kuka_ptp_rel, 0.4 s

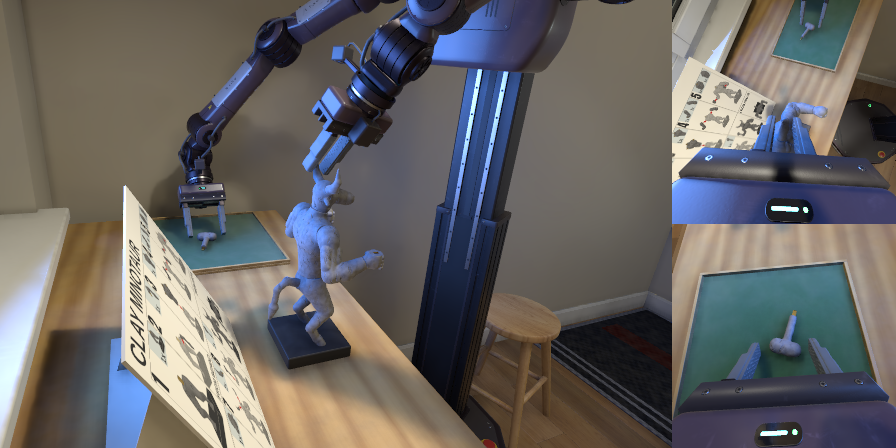R joints 26 57 -82 35 -22 55 19, 359 -497 30, 29 57 -77, 89 -46 0, 69. L joints 104 20 -127 103 -23 3 -111, 465 -68 307, 11 -53 -84, -95 18 -24, 24. Torso joints 945. Base. Camera 1006 368 474, -76 -55 -36, -61 79 8

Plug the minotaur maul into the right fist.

R: PTP_REL {A1 0.26, A2 -1.95, A3 -0.56, A4 -2.28, A5 0.43, A6 0.40, A7 0.16}
L: PTP_REL {A1 -0.04, A2 -0.15, A3 0.07, A4 -0.02, A5 -0.05, A6 -0.10, A7 0.11}
